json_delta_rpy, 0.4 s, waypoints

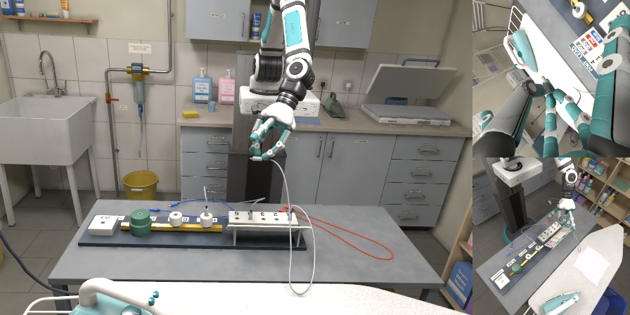R 645 -68 333, 42 -40 -81, 27 91 -31, 6, tips 0 -11 147, 110 -36 131, 7 8 147, -7 9 147, -111 -36 131. Base. Camera 1527 -186 706, -91 5 -40, 3 100 6

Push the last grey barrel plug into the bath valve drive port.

{"arm": {"position": {"x": -23.8, "y": -80.0, "z": -15.4}, "rotation": {"roll": 18.4, "pitch": -9.2, "yaw": -15.2}, "grip": 0.02, "thumb": {"thumb_x": 0.0, "thumb_y": 0.1, "thumb_z": 0.0}, "index": {"index_x": 2.4, "index_y": -0.9, "index_z": -2.4}, "middle": {"middle_x": -13.5, "middle_y": -1.5, "middle_z": -5.9}, "ring": {"ring_x": 13.5, "ring_y": -2.1, "ring_z": -5.9}, "little": {"little_x": -2.2, "little_y": -0.4, "little_z": -2.4}}, "base": {"forward": -0.1, "left": -0.1, "turn_left": 0.0}}
